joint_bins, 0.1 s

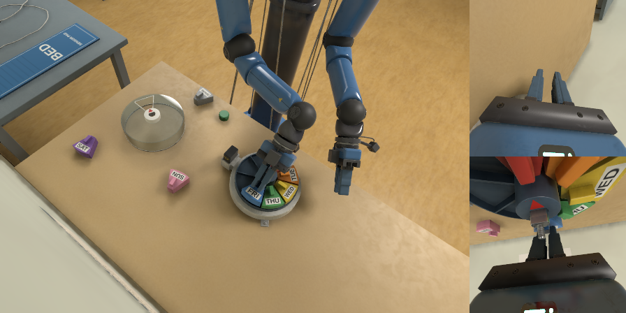R joints -50 19 82 -42 -82 66, 537 95 906, 68 -22 -70, 30 95 0, 11. L joints 16 -23 120 0 -44 -89, 455 325 890, 77 22 -60, 57 19 80, 21. Torso joints 707. Base. Camera 932 110 1677, -51 -12 -85, -34 94 7

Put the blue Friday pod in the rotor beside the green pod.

128 128 127 128 129 129 0 128 128 128 128 128 128 56 128 128 128 128
